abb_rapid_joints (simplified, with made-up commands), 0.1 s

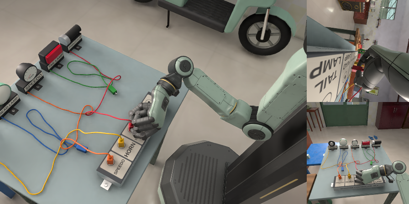R joints 10 -8 123 68 -89 -129, 488 151 70, 75 43 -50, -43 89 11, 3, tips 18 40 128, 24 71 132, 8 54 76, -14 52 68. Torso joints 614. Base. Camera 407 544 827, 3 -56 -83, -96 -24 13
MoveAbsJ [10.2,-8.3,123.0,67.8,-88.7,-128.8], v10, fine, tool0;
g_MoveTo 3.2;
Set_thumb [18.3,39.8,127.5];
Set_index [24.0,70.5,131.5];
Set_middle [8.4,53.7,75.7];
Set_ring [-13.5,52.0,67.7];
Set_torso [613.9];
Set_base [0.0,0.0,0.0];

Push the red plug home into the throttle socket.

MoveAbsJ [10.1,-8.5,121.2,67.6,-87.9,-130.3], v80, fine, tool0;
g_MoveTo 0.0;
Set_thumb [25.0,57.2,119.0];
Set_index [28.2,50.9,119.7];
Set_middle [8.4,53.7,75.6];
Set_ring [-13.5,51.2,68.0];
Set_base [0.2,0.0,0.0];
